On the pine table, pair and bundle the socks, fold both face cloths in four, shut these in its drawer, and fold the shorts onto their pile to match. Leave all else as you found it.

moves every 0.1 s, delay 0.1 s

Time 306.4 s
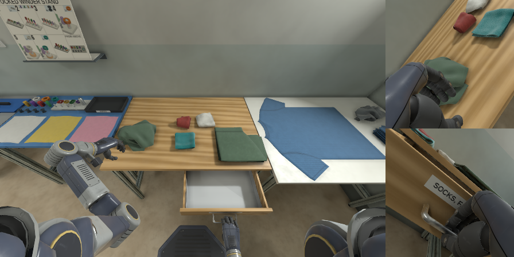C549 R540713276501582558499442582000t514541623i518552625m504552624r487556621l471554609e543617196 L409647337504600508458509410030t514475624i521431625m504431625r487430622l472428609e443630264 E500549

R500499495t504527487m500497499l502494498
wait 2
R500499496
Rt502514494i501491496m500499499r500498499l501497499
Rt500501500i500500501m500501500r500500501l501500500
Rt500499500i500501500m500502500r500502500l500502500
R500499497500501501500t500498500i499502500m500503500r500503500l500502500
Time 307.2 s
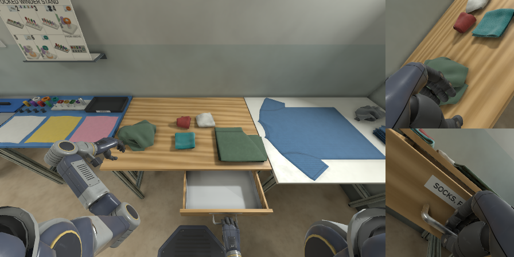C549 R540713275501582558499442582000t514540623i519553625m504553625r487557621l471555610e543617196 L409647337504600508458509410030t514475624i521431625m504431625r487430622l472428609e443630264 E500549

Rt500497500i499502499m500503500r500504500l501502500
Rt500492500i500509500m500509500r500505499l499511500
Rt501488501i501514500m500514500r501509500l500515500
Ri503512500l501512499
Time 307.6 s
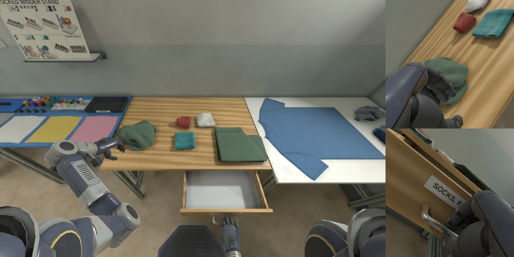C549 R540713275501582558500442582007t514536624i518558625m504558625r487561622l471559610e543616196 L409647337504600508458509410030t514475624i521431625m504431625r487430622l472428609e443630265 E500549

Ri502505500m500506500l502506499
hold
Rt500499500i501499500m500499500
Rt500499500
hold
Rl500499500
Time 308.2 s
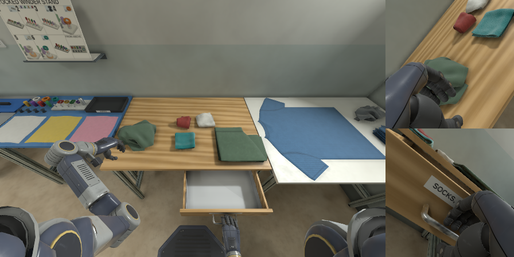C549 R540713275501582558500442582028t515526624i521568625m504568625r488569622l472571609e543616196 L409647337504600508458509410030t514475624i521431625m504431625r487430622l472428609e443630265 E500549

hold
R500500500
hold
hold
R501500500
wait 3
R500495496
R500489492
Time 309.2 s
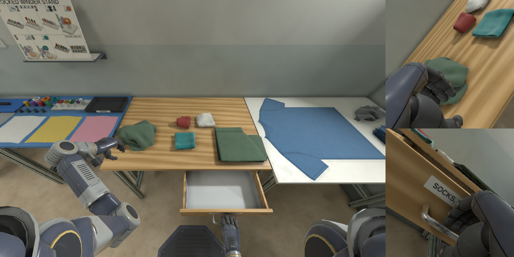C549 R540713275501582558500442582028t515526624i521568625m504568625r488569622l472571609e543616196 L409647337504600508458509410030t514475624i521431625m504431625r487430622l472428609e443630265 E500549

R500483487
R501479485e495481481
R501482487
R500487491
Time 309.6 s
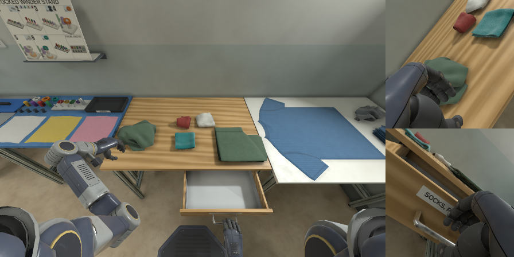C549 R540704269501582557500443582028t515526624i521568625m504568625r488569622l472571609e541608188 L409647337504600508458509410030t514475624i521431625m504431625r487430622l472428609e443630265 E500549

R500493496
hold
hold
hold
hold
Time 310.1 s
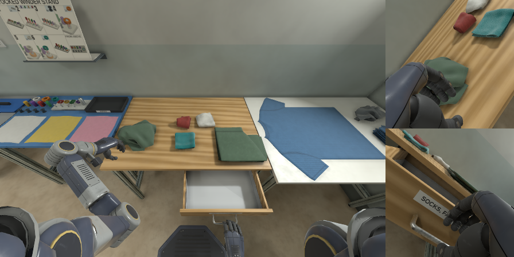C549 R540703268501582558500442582028t515526624i521568625m504568625r488569622l472571609e541607187 L409647337504600508458509410030t514475624i521431625m504431625r487430622l472428609e443630265 E500549

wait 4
R501494501t500491500i500508500m500508500r500508500l500508500
R502487503499500500500i500509500r500509500
R503478506i500507500l500507500
R503470509498500500500
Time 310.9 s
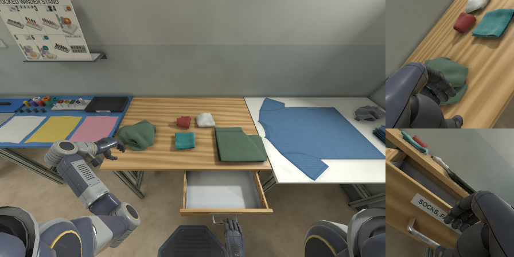C549 R540700269501582557500443582040t515519624i521574625m504574625r488575622l472577609e541605185 L409647337504600508458509410030t514475624i521431625m504431625r487430622l472428609e443630265 E500549

R504467512498500500500
R504467515498500500500
R504470517498500500500
R504473519
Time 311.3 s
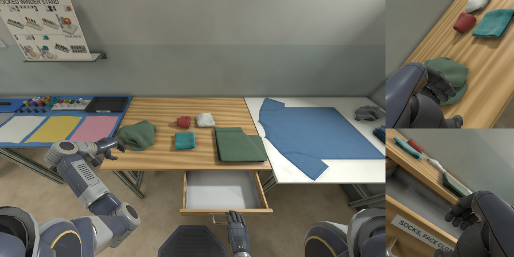C549 R542684276501584554500446584045t515517624i521577625m504576625r488578622l472579609e542595178 L409647337504600508458509410030t514475624i521431625m504431625r487430622l472428609e443630265 E500549

R504476523499500500500
R504479526498500500500
R505481531
R505482535499500500500
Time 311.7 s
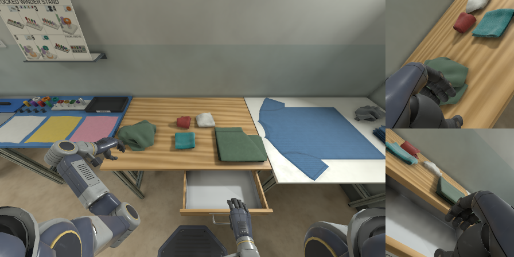C549 R543675285501586552500448586045t515517624i521577625m504576625r488578622l472579609e543595178 L409647337504600508458509410030t514475624i521431625m504431625r487430622l472428609e443630265 E500549

R505483539
R505484541499500500500
R505484543498500500500
R505485544
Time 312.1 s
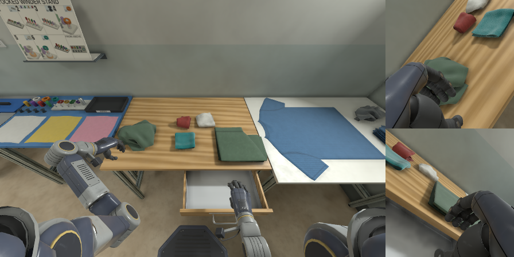C549 R545668302501587550500450587045t515517624i521577625m504576625r488578622l472579609e547604184 L409647337504600508458509410030t514475624i521431625m504431625r487430622l472428609e443630265 E500549

R504485544499500500500
R504484544498500500500
R503483543
R503482542499500500500
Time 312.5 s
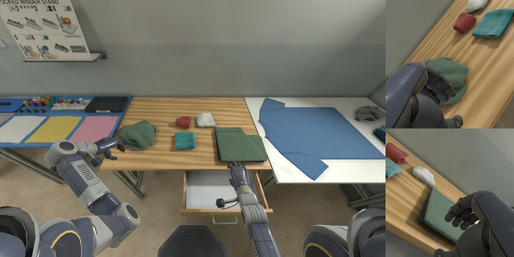C549 R547661322500588547500453588045t515517624i521577625m504576625r488578622l472579609e552619198 L409647337504600508458509410030t514475624i521431625m504431625r487430622l472428609e443630265 E500549

R502481540499499500500
R501479540499498500500
R501476541499497500500
R501474543499496500500
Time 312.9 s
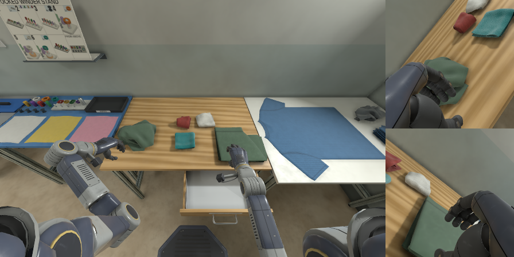C549 R547653341500589545499455589045t515517624i521577625m504576625r488578622l472579609e555629217 L409647337504600508458509410030t514475624i521431625m504431625r487430622l472428609e443630264 E500549

R501472544500495500500
R501471544500495500500
R501472540499496500500
R501473535499496500500
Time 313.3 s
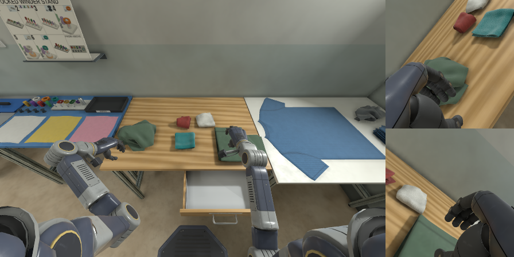C549 R547641361496590544492456589045t515517624i521577625m504576625r488578622l472579609e552633242 L409647337504600508458509410030t514475624i521431625m504431625r487430622l472428609e443630264 E500549

R502476527500495500500
R502480518500495500500
R501484510500493500500
R501487504500492500500
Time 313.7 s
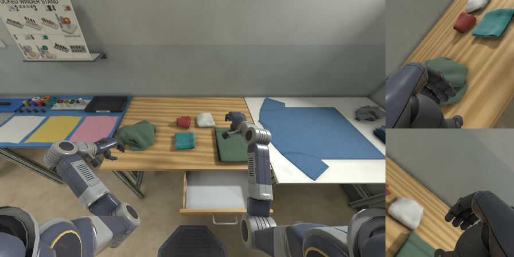C549 R547630374493591542484457589045t515517624i521577625m504576625r488578622l472579609e552631262 L409647337504600508458509410030t514475624i521431625m504431625r487430622l472428609e443630264 E500549

R500489501500491500500
R500489501500490500500
R500490501500490500500
R500490501500490500500
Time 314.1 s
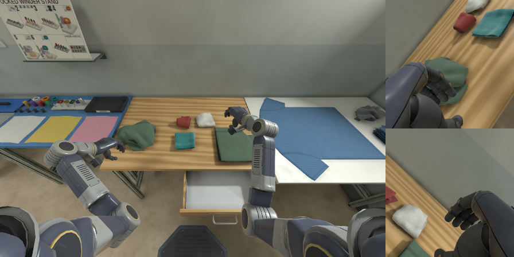C549 R547626375488591540473458586045t515517624i521577625m504576625r488578622l472579609e553629267 L408647337504600508458509410030t514475624i521431625m504431625r487430622l472428609e443630264 E500549

R500490501501490500500
R500490501500490501500
R499491500500490501500
R499492500500490500500
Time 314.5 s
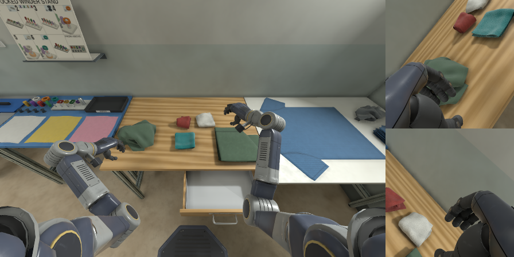C549 R546621376481590538460457581045t515517624i521577625m504576625r488578622l472579609e555627273 L408647337504600508458509410030t514475624i521431625m504431625r487430622l472428609e443630264 E500549

R499492500500490500500
R498492500500490500500
R498493500500491500500
R498494500500491500500
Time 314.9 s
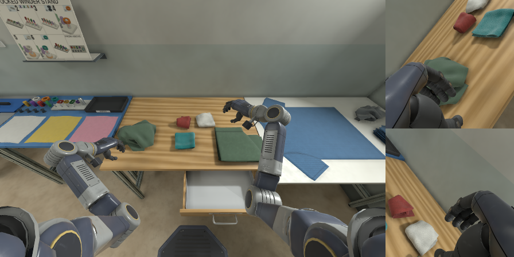C549 R545618377476590535448457574045t515517624i521577625m504576625r488578622l472579609e557624279 L408647337504600508458509410030t514475624i521431625m504431625r487430622l472428609e443630264 E500549

R498495500500490500500
R498495500500490500500
R498495500500490500500
R498496500500490500500
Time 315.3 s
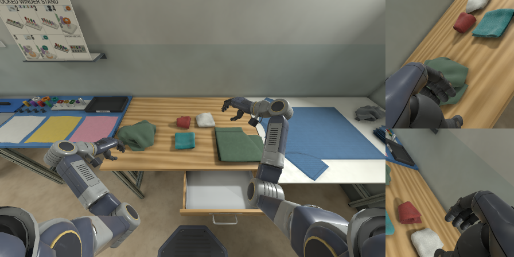C549 R544616377471591531437458565045t515517624i521577625m504576625r488578622l472579609e560621284 L408647337504600508458509410030t514475624i521431625m504431625r487430622l472428609e443630264 E500549

R497497500500491501500
R497498499500491501500
R498498499500493500500
R499499499500496500500
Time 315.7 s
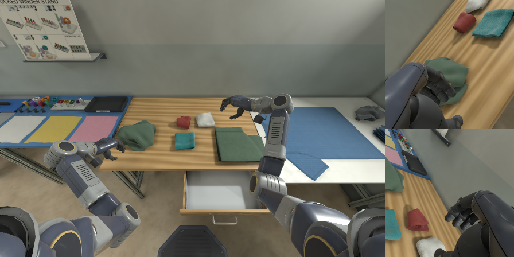C549 R543615377466590525428457554045t515517624i521577625m504576625r488578622l472579609e562616289 L408647337504600508458509410030t514475624i521431625m504431625r487430622l472428609e443630264 E500549

R500500499500498500500
hold
hold
B501504500
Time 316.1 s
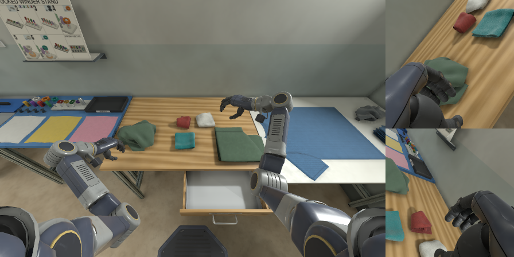C549 R542615377465590524426457552045t515517624i521577625m504576625r488578622l472579609e562616289 L408647337504600508458509410030t514475624i521431625m504431625r487430622l472428609e443630264 E500549

B506516500
R498499499 B511531499
B514540499
B514540499
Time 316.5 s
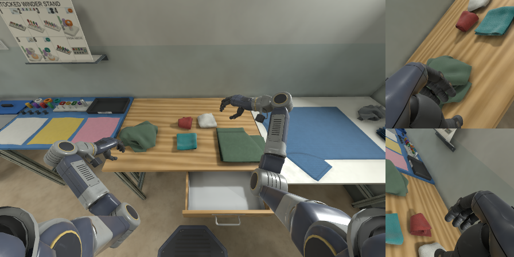C549 R541615378465590525426457552045t515517624i521577625m504576625r488578622l472579609e557616291 L407646337503600508458509410030t514475624i521431625m504431625r487430622l472428609e438630266 E500549

B512533499
B507518500
hold
hold
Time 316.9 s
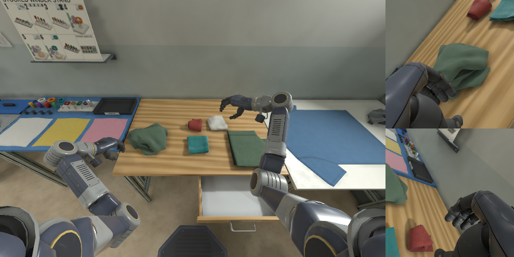C549 R544615376466591524426458552045t515517624i521577625m504576625r488578622l472579609e566616288 L410648336505600508458509410030t514475624i521431625m504431625r487430622l472428609e447630262 E500549

hold
hold
hold
hold
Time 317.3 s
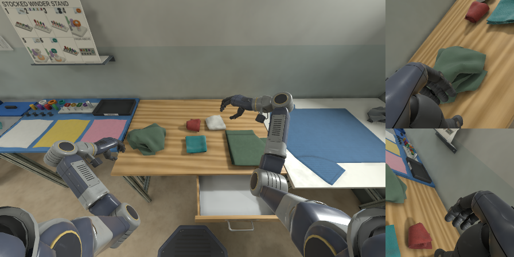C549 R542615377465590525426457552045t515517624i521577625m504576625r488578622l472579609e560616290 L408646337503600508458509410030t514475624i521431625m504431625r487430622l472428609e441630264 E500549

hold
hold
hold
hold
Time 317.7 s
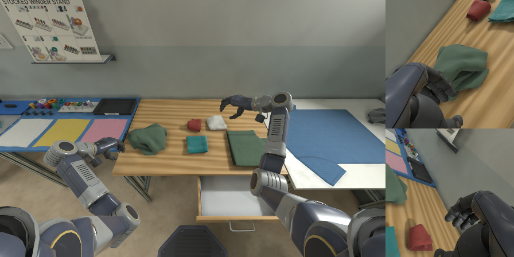C549 R542615377465591525426458552045t515517624i521577625m504576625r488578622l472579609e562616289 L409647337504600508458509410030t514475624i521431625m504431625r487430622l472428609e443630264 E500549

hold
R499501499
R499503499e500503501 Le499503503
R500505499e500506501 Le498505504
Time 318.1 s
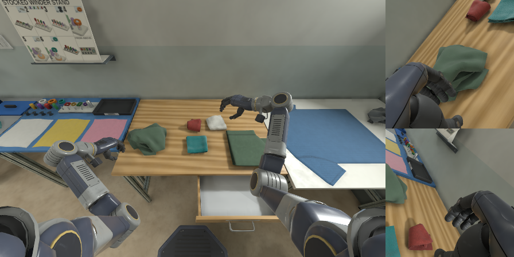C549 R542615377465590525426457552045t515517624i521577625m504576625r488578622l472579609e562616289 L409647337504600508458509410030t514475624i521431625m504431625r487430622l472428609e443630264 E500549

R501506499e500507502 L500498499e498507505
R501508499e500508501 L500498499e498507506
R500510499e500510501 Le498508506
R500511499e500511501 Le497509507
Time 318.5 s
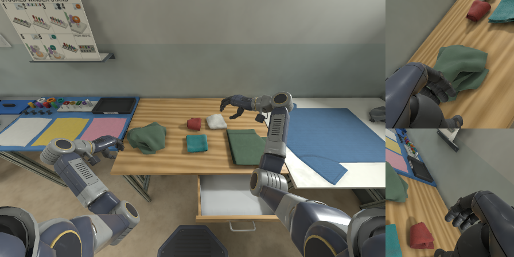C549 R542615377465590525426457552045t515517624i521577625m504576625r488578622l472579609e562617289 L408642337504600508458509410030t514475624i521431625m504431625r487430622l472428609e442630266 E500549

R500513498e500513501 Le497511508
R500514498e500514501 Le496511509
R500515499e501515501 Le496512510
R500516499e501516501 Le496512511
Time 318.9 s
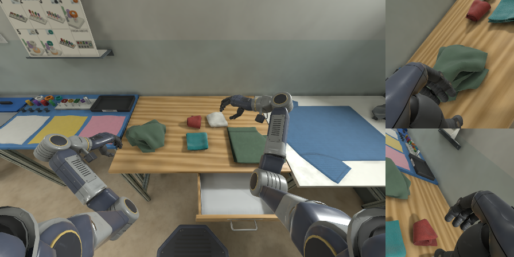C549 R542615377465591524426457552045t515517624i521577625m504576625r488578622l472579609e562616289 L408637337504600508458509410030t514475624i521431625m504431625r487430622l472428609e441628268 E500549

R500517499e500517501 Le495513511
R500517499e500518501 Le494513511
R500518499e500518501 Le494513512
R501518499e500518501 Le495512513
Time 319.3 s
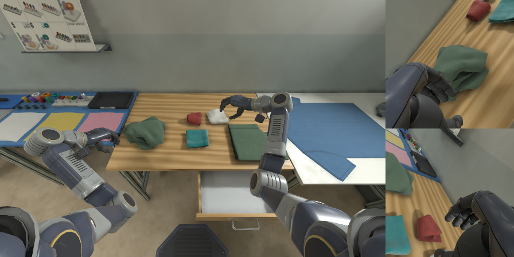C549 R542615377465590524426457552045t515517624i521577625m504576625r488578622l472579609e562616289 L408629337504600508458509410030t514475624i521431625m504431625r487430622l472428609e439626273 E500549

R501519499e500518501 Le495512513
R500519499e500519501 Le494512513
R500519499e500519501 Le492512512
R500518499e500519501 Le488513508
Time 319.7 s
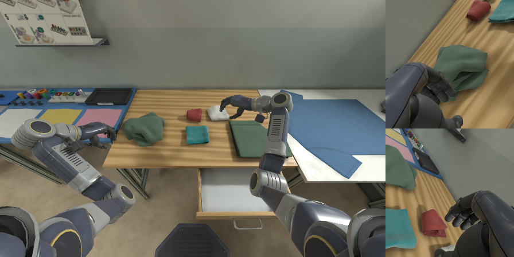C549 R542615377465590525426457552045t515517624i521577625m504576625r488578622l472579609e562617289 L408619337504600508458509410030t514475624i521431625m504431625r487430622l472428609e436623279 E500549

R500517498e500518501 Le479514500
R500517498e500517501 L500499499e474514495
R500517499e500517501 Le475513495
R500516499e501516501 Le478511496
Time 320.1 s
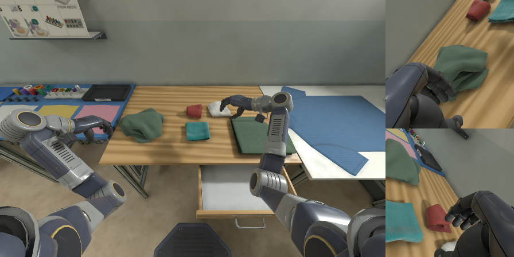C549 R542615377465590524426457552045t515517624i521577625m504576625r488578622l472579609e562617289 L408611337503600508458509410030t514475624i521431625m504431625r487430622l472428609e426621278 E500549

R501514499e501514501 L501500499e480509497
R501513499e500513501 Le483507498
R500512499e500512501 Le485506499
R500511499e500511501 Le487505499
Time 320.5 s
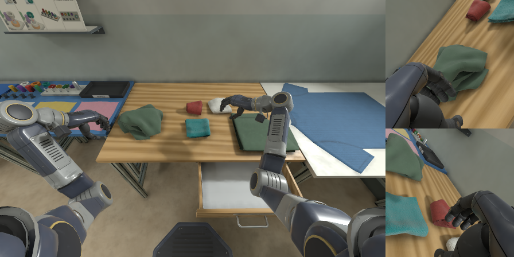C549 R542615377465590525426457552045t515517624i521577625m504576625r488578622l472579609e562616289 L409605337503600508458509410030t514475624i521431625m504431625r487430622l472428609e419618277 E500549

R501509499e500509501 L500500499e489504500
R501507499e500507501 L500500499e492503500
R500506499e500505501 Le494503500
R500504499e500504501
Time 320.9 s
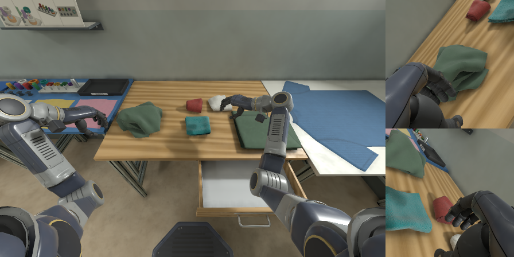C549 R542615377465590525426457552045t515517624i521577625m504576625r488578622l472579609e562616290 L408600337504600508458509409030t514475624i521431625m504431625r487430622l472428609e414616277 E500549

R500502499
hold
hold
R499502499500498501500t500499500i500501500m500502500r500501500l500501500
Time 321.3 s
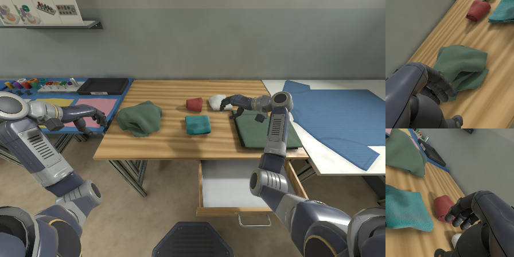C549 R542615377465590525426457552045t515517624i521577625m504576625r488578622l472579609e562616290 L408599337504600508458509410030t514475624i521431625m504431625r487430622l472428609e413615277 E500549

R497504500501495501500t500498500i500503500m500503500r500502500l500503500
R495506501501491502500
R493509501501487503500t500498500
R492511501502486504500
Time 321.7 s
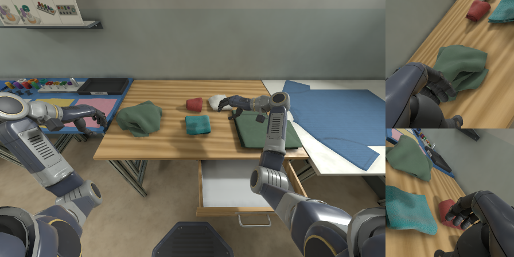C549 R540617378461589521422455544049t515515624i521579625m504579625r488579622l472582609e563615291 L408599337504600508458509410030t514475624i521431625m504431625r487430622l472428609e413615277 E500549

R492511502502486504500
R492511501501485503500
R491512501501485503500
R490512501501485503500
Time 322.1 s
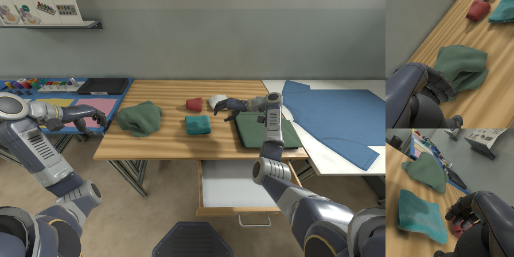C549 R536622378452587513417450524050t515514624i521579625m504579625r488579622l472582609e564609296 L408599337504600508458509410030t514475624i521431625m504431625r487430622l472428609e413615277 E500549

R490512500502486504500
R491513500502489503500
R490514499501492503500
R490514499500495502500
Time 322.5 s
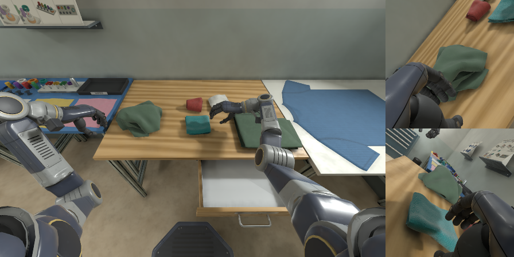C549 R530629378445583504417445506050t515514624i521579625m504579625r488579622l472582609e565598305 L408599337504600508458509410030t514475624i521431625m504431625r487430622l472428609e413615277 E500549

R490515499500497502500
R489512499
R489507499500499501500
R489504498
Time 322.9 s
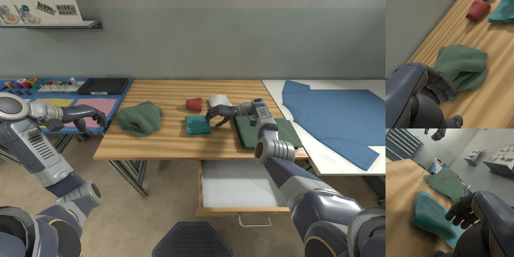C549 R526634379443582502418443503050t515514624i521579625m504579625r488579622l472582609e564595307 L408599337504600508458509410030t514475624i521431625m504431625r487430622l472428609e413615277 E500549

R490502498
R490502498
R490501498
R492501497
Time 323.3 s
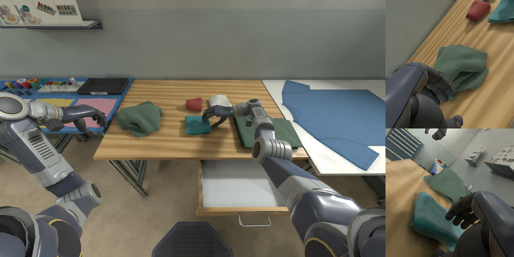C549 R521635379443582502418443503049t515516624i521579625m504579625r488579622l472582609e562595307 L408599337504600508458509410030t514475624i521431625m504431625r487430622l472428609e413615277 E500549

R494501498t500498500
hold
R499501498t500497501
hold
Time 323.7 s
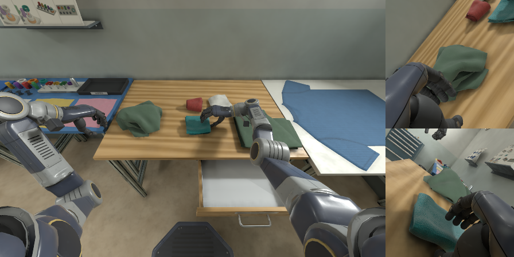C549 R520635379443582502418443503049t515515624i521579625m504579625r488579622l472582609e561595307 L408599337504600508458509410030t514475624i521431625m504431625r487430622l472428609e413615277 E500549

hold
Rt500504500i500495500m500495500r500495500l500494500
Rt500505500
Ri500495500m500495500r500495500l500494500
Rt500504500i500495500m500495500r500495500l500494500
Rt500504500i500495500m500495500r500495500l500494500
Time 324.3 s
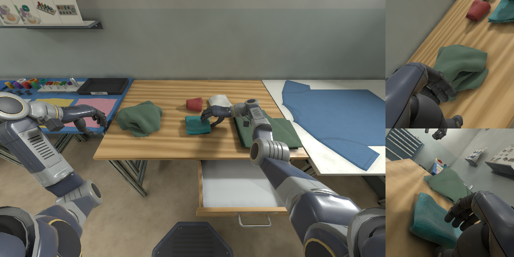C549 R520635379443582502418443503039t515520625i521575625m504574625r488575622l472576609e561596307 L408599337504600508458509410030t514475624i521431625m504431625r487430622l472428609e414615277 E500549

R500499498t500505500i500495500m500495500r500495500l500495500
Rt500505500i500495500m500495500r500495500l500495500
Rt500505500i500495500m500495500r500495500l500495500
Rt500505500i500495500m500495500r500495500l500495500
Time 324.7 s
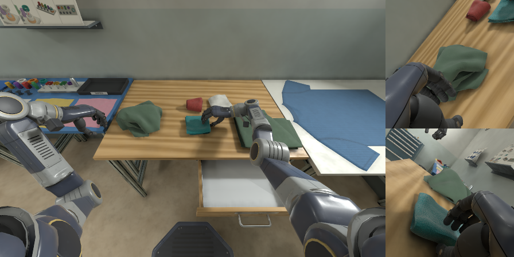C549 R519635379443582502418443503028t515525625i521569625m504568625r488568622l472569609e561596307 L408599337504600508458509410030t514475624i521431625m504431625r487430622l472428609e413615277 E500549

Rt500506500i500495500m500495500r500495500l500495500
Rt500505500i500495500m500495500r500495500l500495500
Rt500506500i500494500m500495500r500495500l500495500
Rt500506500i500494500m500495500r500495500l500495500
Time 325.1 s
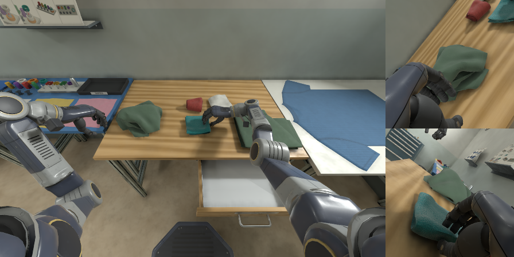C549 R519635379443582502418443503015t515532625i521562626m504561626r488561622l472562609e561596307 L408599337504600508458509410030t514475624i521431625m504431625r487430622l472428609e413615277 E500549

Rt500506500i500494500m500494500r500495500l500495500
Rt500507499i500493499m500494499r500495500l501495500
Rt500509499i500491499m500493499r500495500l501495500
Rt500504499i500491499m501493499r500495500l500495500
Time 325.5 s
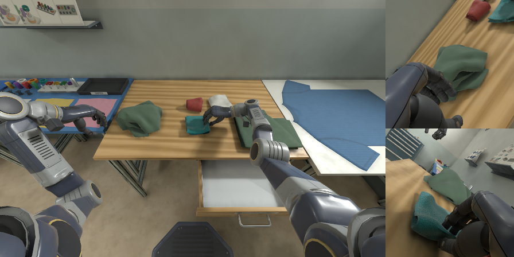C549 R519635379443582502418443503008t515534626i522558627m503557626r488555622l472556609e561596307 L408599337504600508458509410030t514475624i521431625m504431625r487430622l472428609e414615277 E500549

Ri499496499m501492499r500495500l500495500
Ri499497498m501492498r500494500l500496500
Rt500510498i499495498m500497498
Rt501524493i499488496m500495497
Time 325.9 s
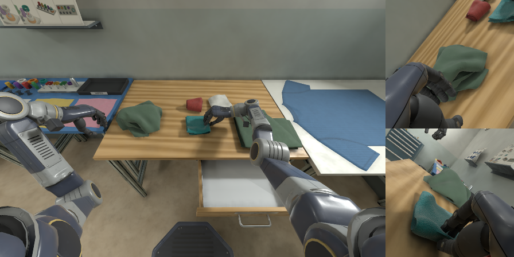C549 R519635379443582502418443503008t515530626i521554627m504553627r488550622l472550609e561596307 L408599337504600508458509410030t514475624i521431625m504431625r487430622l472428609e414615277 E500549

Rt503537486i498482493m501491495
Rt505544478i498477489m501488493
Rt504544478
Rt503543479i492480490
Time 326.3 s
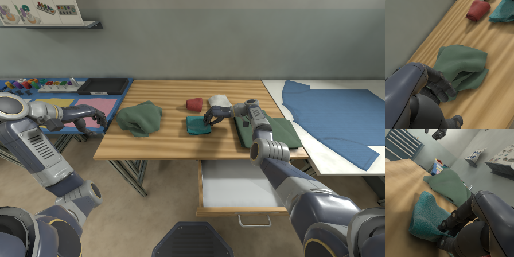C549 R519635379443582502418443503003t517534626i525552626m504553626r488548622l472549609e561596307 L408599337504600508458509410030t514475624i521431625m504431625r487430622l472428609e414615277 E500549

R500500498i496477489
hold
R499500498
hold
hold
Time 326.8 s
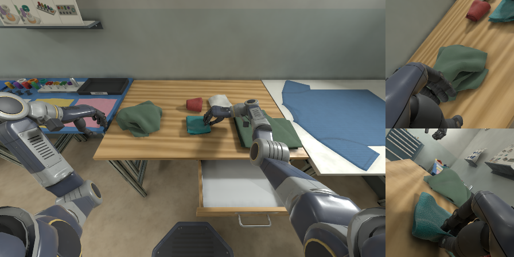C549 R519635379443582502418443503003t515535626i521553626m503554626r488547622l472549609e561596307 L408599337504600508458509410030t514475624i521431625m504431625r487430622l472428609e413615277 E500549

R499500498
hold
R499500499
R499500499
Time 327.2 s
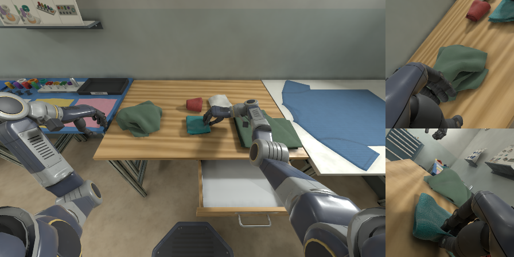C549 R519636379443582502418443503003t515535626i521553626m503554626r488547622l472549609e561596307 L408599337504600508458509410030t514475624i521431625m504431625r487430622l472428609e413615277 E500549

R499500498
hold
R499500498
hold
R499500498
